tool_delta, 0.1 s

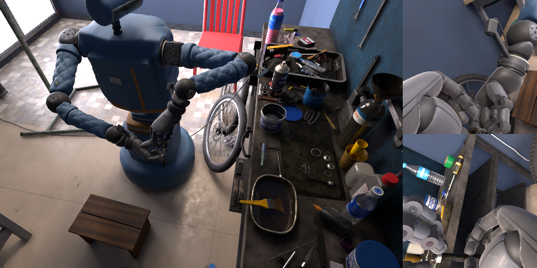R -136 793 594, 97 -3 23, 23 44 -87, 0, tips 17 36 108, 24 52 109, 6 45 63, -14 43 56. L -142 731 595, 1 100 0, 76 -1 65, 25, tips 17 -26 124, 25 -67 125, 6 -67 125, -13 -40 67. Camera 876, 0 76 65, 100 0 0

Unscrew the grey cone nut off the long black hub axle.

R500500500t506515494i499481482m500500500r500500500 L499500500500500540500t500500500i500500500m500500500r500500500
